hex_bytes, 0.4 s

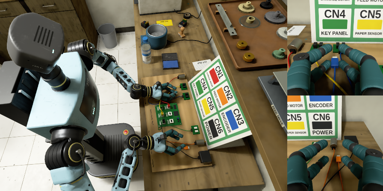R 114 765 198, 94 34 9, 10 0 -100, 26, tips 19 -21 131, 19 21 131, -19 21 131, -19 -21 131. L 120 823 503, 96 25 10, 10 0 -99, 10, tips 19 13 131, 19 -13 131, -19 -15 132, -19 14 132. Base. Camera 879, -6 86 51, 100 7 0

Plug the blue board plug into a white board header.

800800800800800800C478008008008008008008008008008008008008CA81D7BF80270280CE7580080080080080080080081F8038007E5801800800800
